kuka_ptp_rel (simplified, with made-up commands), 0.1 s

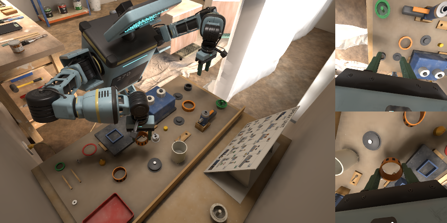R joints 143 49 -109 108 -76 85 -82, 486 -252 130, 1 -1 -100, -68 -73 0, 58. L joints 150 46 -100 107 115 -97 56, 457 218 236, 1 0 -100, -9 -100 0, 51. Torso joints 394. Base. Camera 874 -552 835, -43 52 -74, 73 68 5

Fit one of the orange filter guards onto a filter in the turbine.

R: PTP_REL {A1 0.77, A2 -1.59, A3 0.98, A4 2.26, A5 1.07, A6 0.01, A7 2.69}
R: GRIP(55.7)
